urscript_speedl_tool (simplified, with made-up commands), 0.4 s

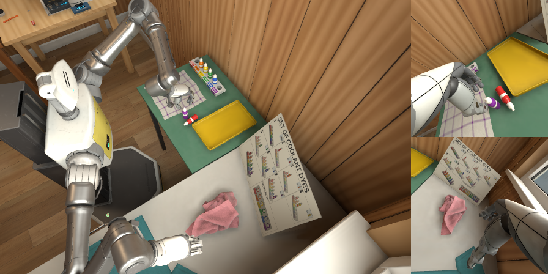R -88 921 88, 0 100 0, 98 0 22, 104, tips 9 -10 133, 25 112 135, 7 113 135, -11 113 131. L -103 1044 740, 1 100 0, -80 0 -60, 38, tips 14 -23 134, 26 -78 135, 7 -78 135, -11 -43 71. Base. Camera 1154, 0 88 47, 100 0 0

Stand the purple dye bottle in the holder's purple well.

right: speedl(in_tool([0.001, 0.000, 0.000, 0.00, 0.00, 0.00]), a=5)
right: rq_move(0)
right: set_thumb([0.000, 0.000, 0.000])
right: set_index([0.000, 0.000, 0.000])
right: set_middle([0.000, 0.000, 0.000])
right: set_ring([0.000, 0.000, 0.000])
left: speedl(in_tool([0.000, 0.004, 0.003, 0.01, 0.00, 0.00]), a=5)
left: rq_move(161)
left: set_thumb([0.000, 0.000, 0.000])
left: set_index([0.000, 0.000, 0.000])
left: set_middle([0.000, 0.000, 0.000])
left: set_ring([0.000, 0.000, 0.000])
set_base([0.000, 0.000, 0.000])
